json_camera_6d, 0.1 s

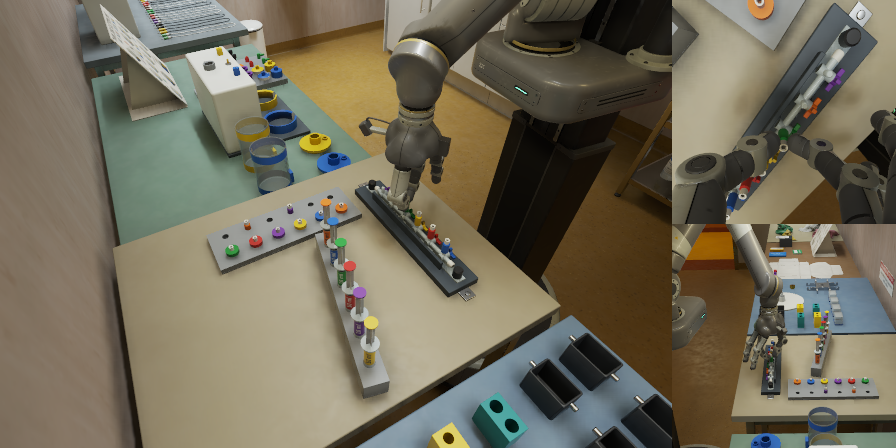R 142 -54 779, 4 71 70, 50 -62 60, 6, tips 0 -16 175, 30 94 176, 0 13 178, -30 95 176. Base. Camera 599, -4 -71 -70
{"arm": {"position": [0.142, -0.054, 0.779], "rotation": [-0.866, -0.326, 0.380, 0.498, -0.623, 0.603], "gripper": 0.006, "thumb": [0.000, -0.016, 0.175], "index": [0.030, 0.094, 0.176], "middle": [0.000, 0.013, 0.178], "ring": [-0.030, 0.095, 0.176]}, "base": [0.000, 0.000, 0.000]}

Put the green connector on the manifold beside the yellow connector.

{"arm": {"position": [0.142, -0.057, 0.774], "rotation": [-0.976, -0.124, 0.181, 0.215, -0.693, 0.688], "gripper": 0.010, "thumb": [0.000, -0.018, 0.175], "index": [0.030, 0.094, 0.176], "middle": [0.000, 0.015, 0.178], "ring": [-0.030, 0.095, 0.176]}, "base": [0.000, 0.000, 0.000]}
